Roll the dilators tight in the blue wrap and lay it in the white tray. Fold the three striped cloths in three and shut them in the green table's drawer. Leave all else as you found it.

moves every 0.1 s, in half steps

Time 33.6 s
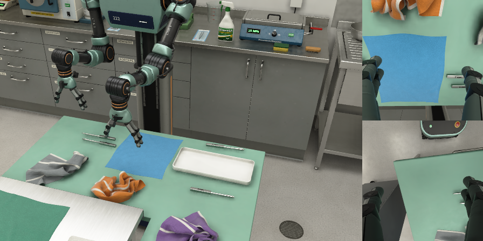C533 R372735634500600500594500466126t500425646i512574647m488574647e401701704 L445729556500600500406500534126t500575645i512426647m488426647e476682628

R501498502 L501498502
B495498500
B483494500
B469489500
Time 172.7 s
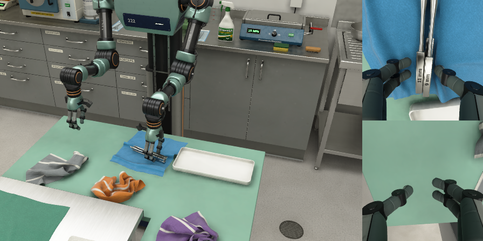C533 R389741600500600499470499405031t500476645i512524647m488524646e412697676 L475756565500600500549500587038t500528645i512474646m488473647e503695640

L501506504500502500500
L501502502500502500500
hold
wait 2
L501498504t500496500i500504500m500505500
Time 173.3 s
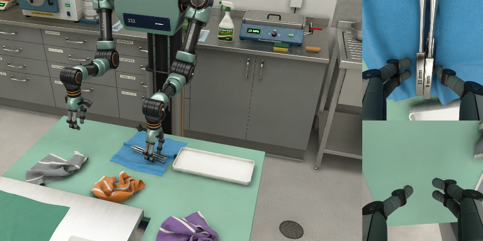C533 R389741600500600499470499405031t500476645i512524647m488524646e412697676 L476757565500600500550500586038t500528645i512474646m488473647e503694640

hold
Lt500495500i500504500m500505500
L501498504t500496500i500504500m500505500
Lt500496500i500504500m500505500
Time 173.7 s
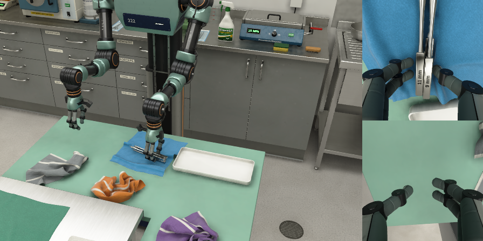C533 R389741600500600499470499405031t500476645i512524647m488524646e412697676 L476757566500600500550500586028t500523645i512478646m488478647e503695640

Lt500495500i500504500m500505500
Lt500501500i500504500m500505500
Li500504500m500501500
Lt500494498i500504499m500505498
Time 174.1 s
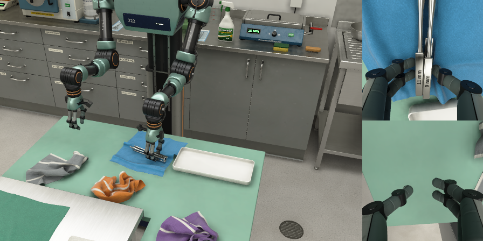C533 R389741600500600499470499405031t500476645i512524647m488524646e412697676 L476757566500600500550500586024t500522646i512481647m488482647e503695641

Lt500484495i500509497m500511496
Lt500476491i500515494m500516493
Lt500476489i500516493m500518492
Lt500476489i500517493
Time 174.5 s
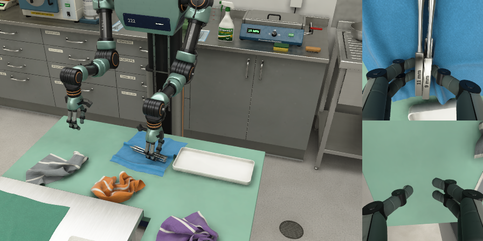C533 R389741600500600499470499405031t500476645i512524647m488524646e412697676 L476757566500600500550500586020t500520645i512482646m488483646e503695641

Lm500518493
Lt500477490
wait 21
L501496502
L501492502
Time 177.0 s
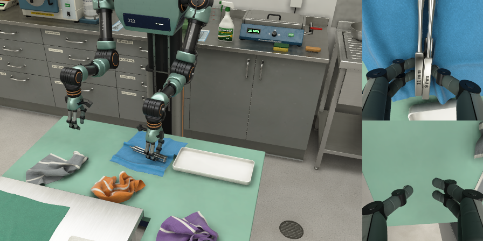C533 R389741600500600499470499405031t500476645i512524647m488524646e412697676 L476757566500600500550500586020t500520645i512482646m488483646e503695641

L501490502
L499488503
L499490503
L501492502
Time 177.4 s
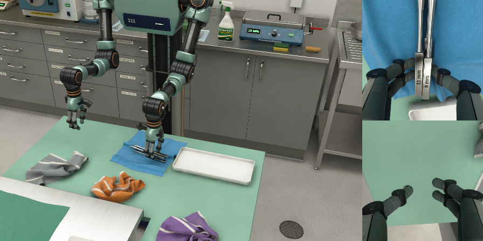C533 R389741600500600499470499405031t500476645i512524647m488524646e412697676 L476756566500600500550500586020t500520645i512482646m488483646e503695641

L501494502
L501494502
hold
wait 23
L501498502
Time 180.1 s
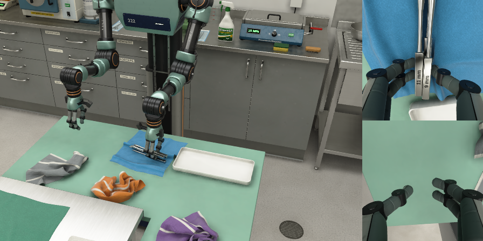C533 R389741600500600499470499405031t500476645i512524647m488524646e412697676 L476755566500600500550500586020t500520645i512482646m488483646e503695641

L501500502
L501502502
L501504502
L501504502
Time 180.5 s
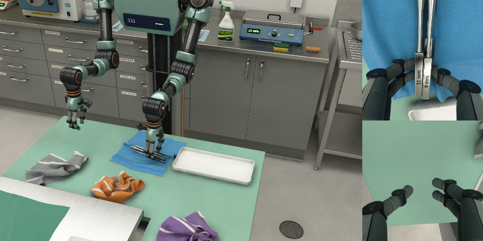C533 R389741600500600499470499405031t500476645i512524647m488524646e412697676 L476756566500600500550500586020t500520645i512482646m488483646e503695641

L501504502
hold
L501502504
hold
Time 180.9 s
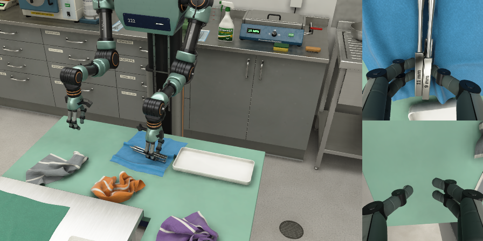C533 R389741600500600499470499405031t500476645i512524647m488524646e412697676 L476757566500600500550500586020t500519645i512482646m488483646e503695641

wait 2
Li500516494
Lt500484494i500511496m500512496
Lt500496498i500501499m500501499
Lt500504500i500495500m500495500
Lt500505500i500495500m500494500
Lt500505501i500495501m500495500
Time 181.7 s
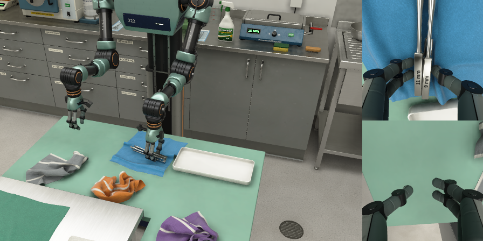C533 R389741600500600499470499405031t500476645i512524647m488524646e412697676 L476757566500600500550500586028t500523645i512478646m488478646e503695641

Li500498500m500497500
Lt500501500m500499500
Lt500499500m500501500
Lm500501500
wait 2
L501500502
hold
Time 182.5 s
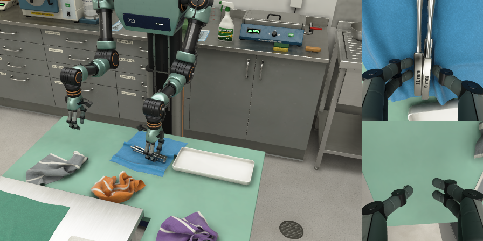C533 R389741600500600499470499405031t500476645i512524647m488524646e412697676 L476757566500600500550500586030t500524645i512477646m488477646e503695641

L502502499
L502502499
hold
hold
Lt500495500i500504500m500505500
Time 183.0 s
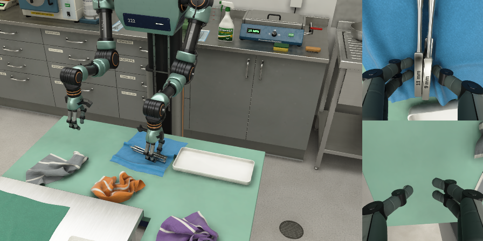C533 R389741600500600499470499405031t500476645i512524647m488524646e412697676 L476758566500600500550500586030t500524645i512477646m488477646e503695640

hold
Lt500495500
Lt500495500i500504500m500500501
Lt500495498i500503499m500504499
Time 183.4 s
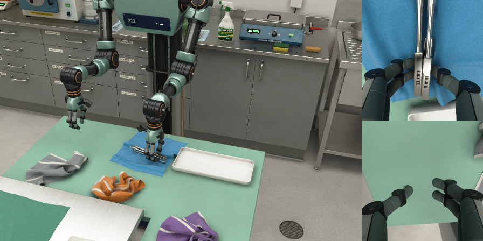C533 R389741600500600499470499405031t500476645i512524647m488524646e412697676 L476758566500600500550500586024t500520646i512480647m488480647e503695640

Lt500486494i500510497m500511496
Lt500477490i500517494m500519493
Lt500476489i500518493m500520493
hold
